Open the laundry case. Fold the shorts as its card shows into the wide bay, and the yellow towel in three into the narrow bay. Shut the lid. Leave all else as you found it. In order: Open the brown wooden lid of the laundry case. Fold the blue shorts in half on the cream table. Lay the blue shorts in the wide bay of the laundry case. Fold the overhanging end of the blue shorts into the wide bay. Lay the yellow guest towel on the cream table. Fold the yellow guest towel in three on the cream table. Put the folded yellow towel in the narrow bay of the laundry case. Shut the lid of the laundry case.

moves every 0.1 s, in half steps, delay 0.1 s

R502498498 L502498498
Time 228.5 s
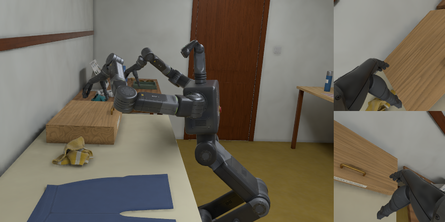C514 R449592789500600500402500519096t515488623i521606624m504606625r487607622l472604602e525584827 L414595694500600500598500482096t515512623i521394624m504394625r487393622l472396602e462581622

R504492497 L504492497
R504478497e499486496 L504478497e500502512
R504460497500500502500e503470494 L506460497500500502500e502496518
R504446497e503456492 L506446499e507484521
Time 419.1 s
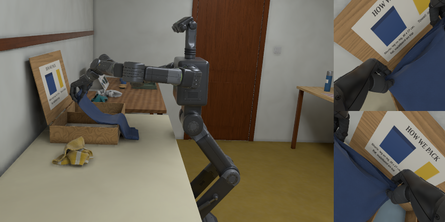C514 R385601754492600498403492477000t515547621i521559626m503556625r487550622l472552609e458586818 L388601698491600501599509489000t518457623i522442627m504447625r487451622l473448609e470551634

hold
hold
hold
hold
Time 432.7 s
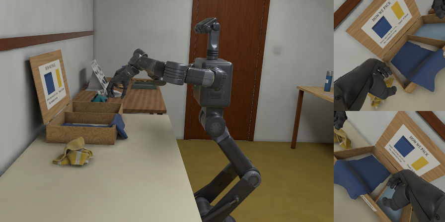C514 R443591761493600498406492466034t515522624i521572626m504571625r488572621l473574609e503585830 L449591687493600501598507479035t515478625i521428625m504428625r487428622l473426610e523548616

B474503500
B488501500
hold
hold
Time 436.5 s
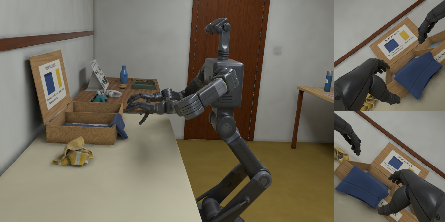C514 R462620746436574479429433477085t516499625i521598625m504599626r487599621l472599605e540619833 L465621698434574511573567488084t515503625i521404625m504404625r487403622l473403606e535584615

Ri503517494m500518496r498517495l496507496
Ri503512495m500518494r498517493l496505496
Ri501507496m500518493r498517492l496506495
Ri501507496m500517492r498516491l497508494
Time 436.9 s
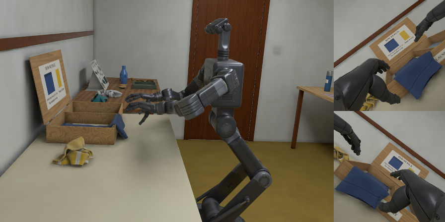C514 R462620746436574479429433477096t520506625i524616620m504625619r485623613l467610598e540619833 L465621698434574511573567488084t515503625i521404625m504404625r487403622l473403606e535584615

Ri500507496m500512494r499512492l497509492
Ri501507496m500509496r499509494l497508492
Ri501507496m500506497r499506496l498506493
Ri501507495m500506497r499505497l499504496
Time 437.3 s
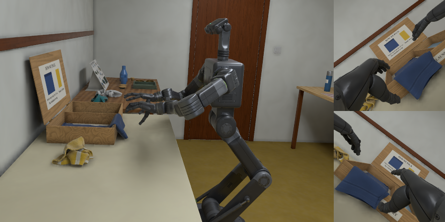C514 R462620746436574479429433477096t520506625i525623616m504639613r483637604l463620589e540619833 L465621698434574511573567488084t515503625i521404625m504404625r487403622l473403606e535584615

Ri500507495m500506497r500504497
Ri500506495m500505497
Rt502500500i500506495m500505497
Rt503500500i501506495m500505497r500501499
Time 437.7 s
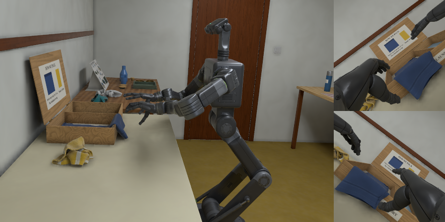C514 R462620746436574479429433477096t520506624i525628612m504646609r483641601l463622587e540619833 L465621698434574511573567488084t515503625i521404625m504404625r487403622l473403606e535584615

Rt503500500m500504497
Rt503500500i501506495
Ri501506495
Rt501500500i500506494
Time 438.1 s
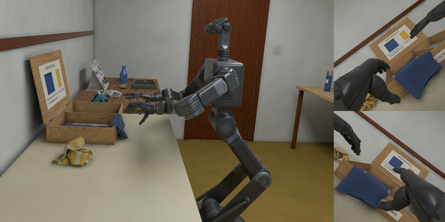C514 R462620746436574479429433477096t524506625i526634607m504650606r483642601l463622587e540619833 L465621698434574511573567488084t515503625i521404625m504404625r487403622l473403606e535584615

R495504505500500502500i500506494
R483514510499498506500i500504495
R474524516497496508500
R468528518495496509500t500499500e512498511
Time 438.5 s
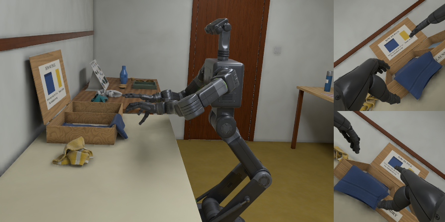C514 R459623747434572478432431476096t524506625i526640601m504650606r483642601l463622587e542619834 L465621698434574511573567488084t515503625i521404625m504404625r487403622l473403606e535584615

R466526519495496509500t500498500e511500507
R468526516497496508500t500496500
R470528516497496508500t499495500
R470528516497494508500t499496500
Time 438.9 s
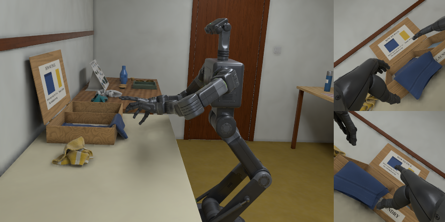C514 R451629751431567474437426476096t524501625i526640600m504650606r483642601l463622587e544620835 L465621698434574511573567488084t515503625i521404625m504404625r487403622l473403606e535584615

R474528514497496508500t498498500
R481534507t498500500
R486540500t498500500
R487540496t498499500
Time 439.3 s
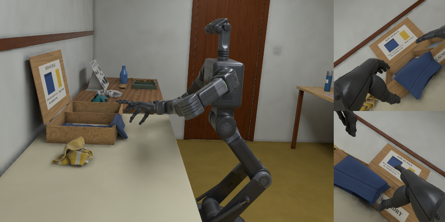C514 R447636752429564471440424476096t521499625i526640600m504650606r483642601l463622587e547624831 L465621698434574511573567488084t515503625i521404625m504404625r487403622l473403606e535584615

R489542495t498497500
R490542497t498497500e512522470
R492536497t498497500e509518477
Rt499499500
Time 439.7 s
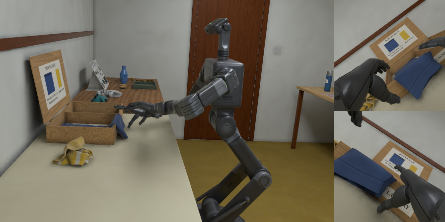C514 R444644752429564471440423476096t519497625i526640600m504650606r483642601l463622587e550629825 L465621698434574511573567488084t515503625i521404625m504404625r487403622l473403606e535584615

R500506500t500496499
Rt503496498
L498498500
Rt502496499
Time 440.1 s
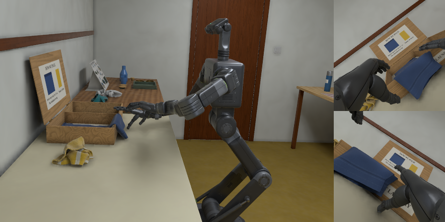C514 R444645752429565472440424476096t520499625i526640600m504650606r483642601l463622587e549629825 L465620698434574511573567488084t515503625i521404625m504404625r487403622l473403606e535584615

R498504498t500496499
R493504495
R500500500t501496499
R504502501t500496499
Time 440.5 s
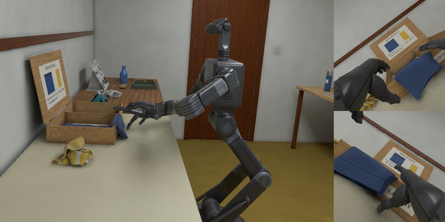C514 R444645751429565472440424476096t520499625i526640600m504650606r483642601l463622587e549628825 L465620698434574511573567488084t515503625i521404625m504404625r487403622l473403606e535584615

Rt501496499
Rt502495499
Rt502495499
Rt502495499
Rt504495499 Lt500495500i500501501m500493500r500492500l500495498
R502504498 Lt500480500i501483495m500482497r499484496l498492496
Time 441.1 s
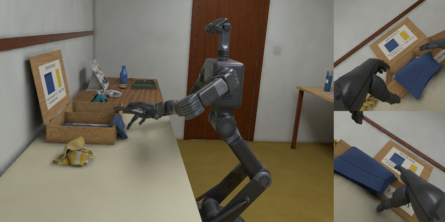C514 R444645752429564472440424476096t521499625i526640600m504650606r483642601l463622587e549628825 L465620698434574511573567488084t515503625i521404625m504403625r487403622l473403606e535584615

Rt504494498 Lt500476500i502482495m500482497r498482495l497495497
Rt505494498 Li503483494m501482495r498483493l496495497
Rt505494498 Li502488493m501482493r498483492l496495496
Rt504494498 Li501493496m500483492r498484491l496491494
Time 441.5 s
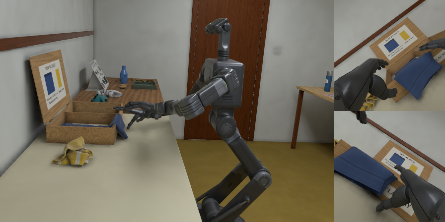C514 R444645752429564472440424476096t522499625i526640600m504650606r483642601l463622587e549628825 L465620698434574511573567488081t515480625i523385620m504381621r485381616l469396602e535584615

Li501493496m500486494r498486490l497490493
Li501493496m500491496r499489492l497490492
Li501493496m500493497r499493495l498493494
Li500493496m500493497r500495497l498496495
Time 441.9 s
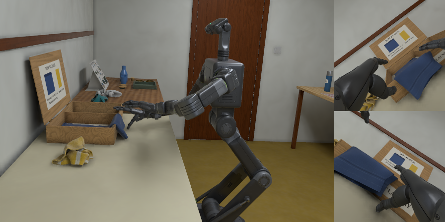C514 R444645752429564472440424476096t523499625i526640600m504650606r483642601l463622587e549628825 L465620698434574511573567488092t515478625i524378616m504364614r483363605l465384594e535584615

Li500493495m500494497r500496497l498496495
Li500494495m500494497l498496495
Li501493494m500494496
Li501493494m500494496l499496495
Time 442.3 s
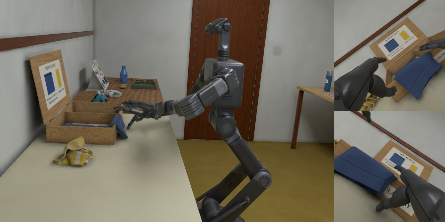C514 R444645752429564472440424476096t523499625i526640600m504650606r483642601l463622587e549628825 L465620698434574511573567488096t515478625i525370611m504355610r483359601l464381591e535584615

Lt502500500i501491491l499496495
Li501493493
Lt502500499l498496495
L498500500t502500500
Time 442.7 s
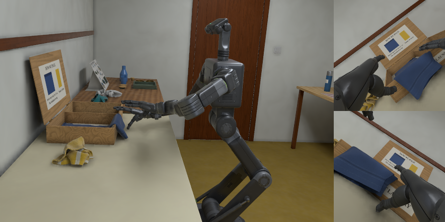C514 R444645752429564472440424476096t523499625i526640600m504650606r483642601l463622587e549628825 L465620698434574511573567488096t516478625i526361601m504350606r483359601l464380589e535584615

Lt502500500
Lt502500500
hold
Lt501500500
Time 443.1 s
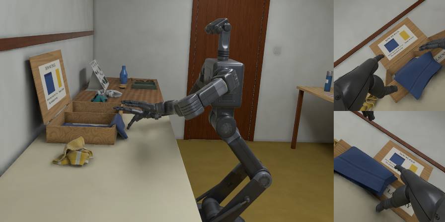C514 R444645752429564472440424476096t523499625i526640600m504650606r483642601l463622587e549628825 L465621698434574511573567488096t519478625i526360601m504350606r483359601l462378587e535584615

Lt500502501e506510499
Lt500504501e518528498
Ll500499499e526544498
Lt499502501e530552500
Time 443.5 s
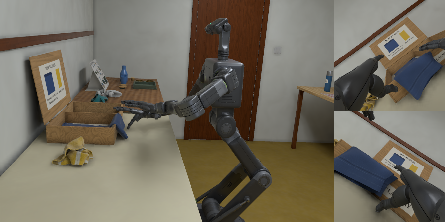C514 R444645752429564472440424476096t523499625i526640600m504650606r483642601l463622587e549628825 L465621698434574511573567487096t519481625i526360601m504350606r483359601l462377586e538589615

Le531552504
Le533552506
L500498502t499500500l500501500e532550510
Le532552512
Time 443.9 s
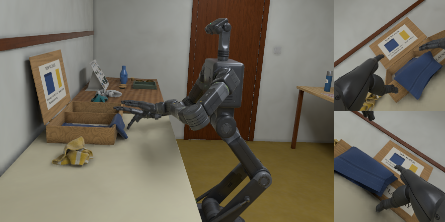C514 R444645752429564472440424476096t523499625i526640600m504650606r483642601l463622587e549628825 L465620698434574511573567487096t518482626i526360601m504350606r483359601l462377586e544599616

Ll500501501e532552514
L497504496500506502500t501501500e535536505
L493512493501518508500t501504501
L490520487499526510500t501505501
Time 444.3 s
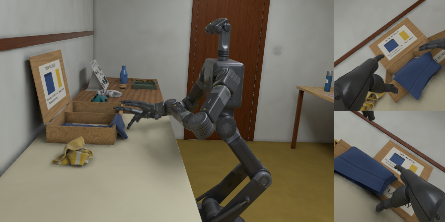C514 R444645752429564472440424476096t523499625i526640600m504650606r483642601l463622587e549628825 L465621698434574514572568485096t518483626i526360601m504350606r483359601l462378587e551606616

R502502498 L490524487499530510500t498505501
L490522487501530510500t495504500
L488522487502530512500t495504500
R502500500t503495499 L488522487500530512500t497502499
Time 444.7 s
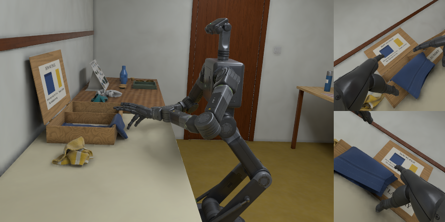C514 R444645752429564472440424476096t524498625i526640600m504650606r483642601l463622587e549628825 L463626696432568527562573471096t515489627i526360601m504350606r483359601l462378587e557604612

L488522489499530510500
Rt504495498 L489520491501530510500
R502500498t505496498 L489522491501530510500t500501500
L487530492499530510500t499502500
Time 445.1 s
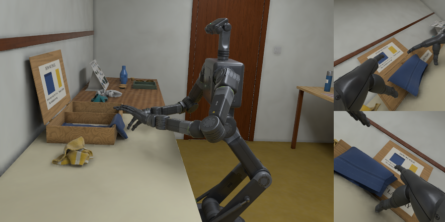C514 R444644752429564472440424476096t526498625i526640600m504650606r483642601l463622587e549628825 L460630694435563542548577459096t513491626i526360601m504350606r483359601l462378587e564614618

Rt502497499 L483536496499528510500e512576577
R502498500t502497499 L480540503499528510500t500501500e488558574
L477540509499530510500
Rt503497499 L475540509499530510500
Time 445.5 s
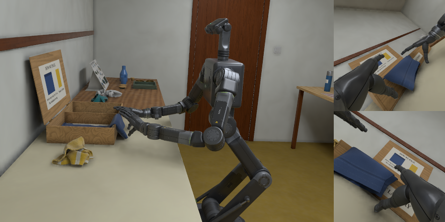C514 R444644751429565472440424476096t528496624i526640600m504650606r483642601l463622587e549628825 L457638694440559554533580450096t512492626i526360601m504350606r483359601l462378587e563627632

R500498502t503497499 L475540509499530510500t500499500
Rt503497499 L483530508499524508500
Rt504497499 L491514505
Rt504497499 L498504500500504502500
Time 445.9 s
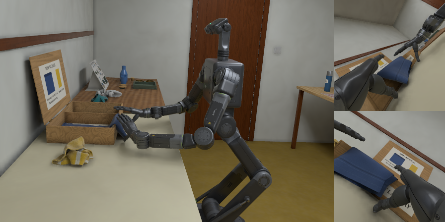C514 R444644752429565472440424476096t531495624i526640600m504650606r483642601l463622587e549628826 L452645696447555565518581445096t513492626i526360601m504350606r483359601l462378587e554627639

L502500500500500500500
Rt502498499
Rt499498499
Rt495499500
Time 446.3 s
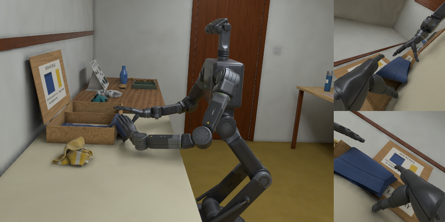C514 R444644751429565472440424476096t533495623i526640600m504650606r483642601l463622587e549628826 L452646696448555565518582445096t513491626i526360601m504350606r483359601l462378587e554627639

Rt494499500 L499498504
R500498500t494499500 L497496508502500500500
R500496500t497498500 L495496511
Rt502498499 L495496511
L495496511
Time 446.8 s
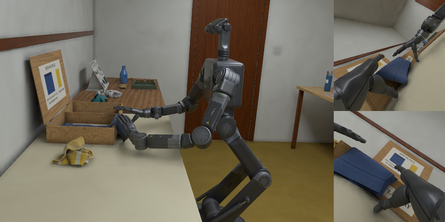C514 R444644751429565472440424476096t528494624i526640600m504650606r483642601l463622587e549628826 L451645698448555565518582446096t513491626i526360601m504350606r483359601l462378587e553628640

R500496502t504499499 L495496511502500500500
Rt503499500 L495496511
R502494500t493500501 L495496511
Rt488500501 L495496511502500500500
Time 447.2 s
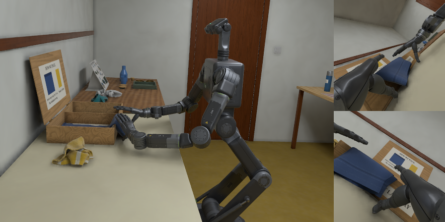C514 R444644752429564472440424476096t532493623i526640600m504650606r483642601l463622587e549628826 L450645700448554566518582446096t513491626i526360601m504350606r483359601l462378587e551628642

Rt487501500 L495496511
R500496500t492501500 L495496511
L495498511
R502496500 L495498511
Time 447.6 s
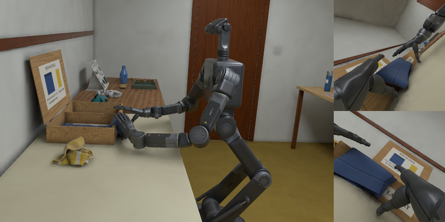C514 R444643751429564472440424476096t518494624i526640600m504650606r483642601l463622587e549628826 L449644702448554566518583447096t513491626i526360601m504350606r483359601l462378587e550628643

R502496500 L495498511
L495496511
R500496500 L497498510
R502496500 L497498510
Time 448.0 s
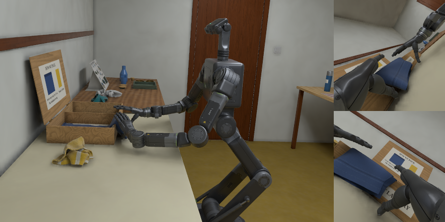C514 R444643751429564472440424476096t517494624i526640600m504650606r483642601l463622587e548628826 L448644704448554566518583447096t513491626i526360601m504350606r483359601l462378587e549628645

R502494500 L495498511
L495498511
L495498511
R502496500 L495498511
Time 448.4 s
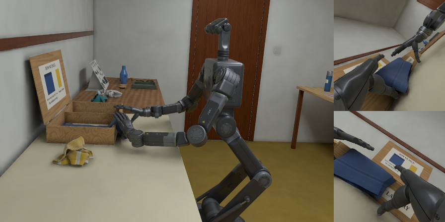C514 R444642751429564472440424476096t517494624i526640600m504650606r483642601l463622587e548627827 L447644707448554566518583447096t513491626i526360601m504350606r483359601l462378587e547628646

L495498511
L497498510
R500496500 L497496510
L495496511
